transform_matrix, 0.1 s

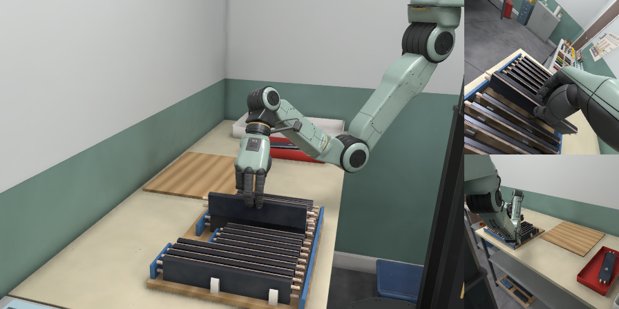R 528 409 967, 0 0 -100, 10 99 0, 11, tips 20 41 148, 30 71 150, 8 70 150, -14 52 67. Base. Camera 416 1432 1443, 16 -93 -33, -98 -18 2
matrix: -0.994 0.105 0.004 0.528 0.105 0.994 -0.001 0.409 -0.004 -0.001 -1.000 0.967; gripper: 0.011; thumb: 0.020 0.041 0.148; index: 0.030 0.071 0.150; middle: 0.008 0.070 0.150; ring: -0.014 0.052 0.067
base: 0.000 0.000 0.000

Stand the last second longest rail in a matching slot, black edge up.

matrix: -0.995 0.096 0.008 0.529 0.096 0.995 0.010 0.411 -0.007 0.011 -1.000 0.955; gripper: 0.000; thumb: 0.021 0.057 0.143; index: 0.029 0.062 0.147; middle: 0.008 0.062 0.146; ring: -0.013 0.052 0.067
